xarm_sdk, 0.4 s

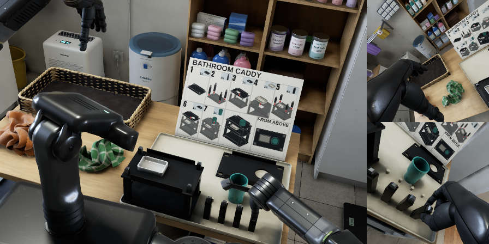R 432 -343 78, 0 0 -100, 100 -6 0, 4, tips 15 33 124, 16 60 125, 6 44 69, -10 40 61, -21 39 55. L 489 152 524, 0 0 -100, -100 0 0, 96, tips 15 12 123, 21 -106 124, 4 -106 125, -13 -107 122, -28 -104 102. Base. Camera -421 -273 996, 79 15 -59, 23 -97 6
right.set_servo_cartesian([432.4, -342.7, 78.3, -179.9, 0.3, 86.5])
right.set_gripper_position(35)
right.move_thumb(15.4, 32.9, 123.6)
right.move_index(15.6, 59.8, 125.2)
right.move_middle(6.5, 43.9, 69.2)
right.move_ring(-10.1, 39.9, 61.1)
right.move_little(-20.9, 39.5, 55.3)
left.set_servo_cartesian([489.2, 151.7, 524.2, -179.8, 0.0, -89.9])
left.set_gripper_position(850)
left.move_thumb(15.1, 12.0, 123.1)
left.move_index(21.1, -105.7, 124.2)
left.move_middle(4.0, -106.2, 125.3)
left.move_ring(-12.5, -106.9, 121.5)
left.move_little(-28.1, -104.4, 102.2)
base.move(0.0, 0.0, 0.0)

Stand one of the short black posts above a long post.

right.set_servo_cartesian([436.4, -334.5, 155.5, -179.9, 0.3, 86.5])
right.set_gripper_position(0)
right.move_thumb(21.3, 72.1, 102.7)
right.move_index(25.0, 19.7, 100.2)
right.move_middle(6.5, 43.9, 65.3)
right.move_ring(-10.1, 40.8, 57.4)
right.move_little(-21.0, 40.5, 52.6)
left.set_servo_cartesian([489.0, 151.8, 524.4, -179.8, 0.0, -89.9])
base.move(-0.1, 0.1, 0.0)
